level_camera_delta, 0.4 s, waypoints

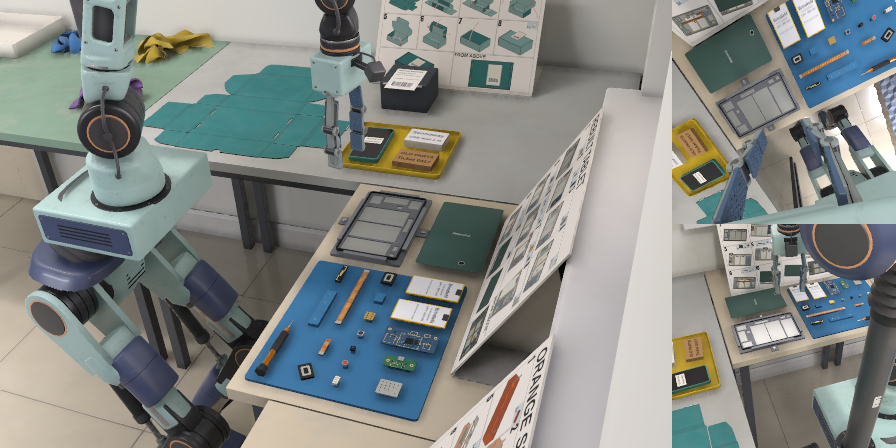R -32 651 1172, -2 100 0, -55 -1 -84, 60. Base. Camera 1642, -4 57 82, 100 8 0

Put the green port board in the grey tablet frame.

R535536345500513499500
